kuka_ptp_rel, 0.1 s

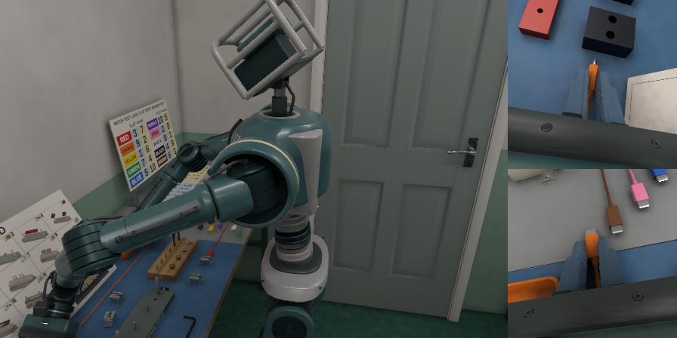R joints 73 -2 -131 50 72 -98 -27, 496 -212 15, 0 -84 -54, -100 0 -1, 15. L joints 76 32 -122 70 57 -87 -35, 494 408 15, 0 76 -65, 100 1 0, 11. Torso joints 498. Base. Camera -91 872 711, 19 -92 -36, -98 -20 0

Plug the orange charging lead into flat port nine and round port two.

R: PTP_REL {A1 1.01, A2 0.65, A3 0.33, A4 2.11, A5 0.15, A6 -0.69, A7 0.86}
R: GRIP(0.0)
L: PTP_REL {A1 1.05, A2 0.99, A3 0.07, A4 2.78, A5 -0.11, A6 -1.36, A7 0.93}
L: GRIP(0.0)
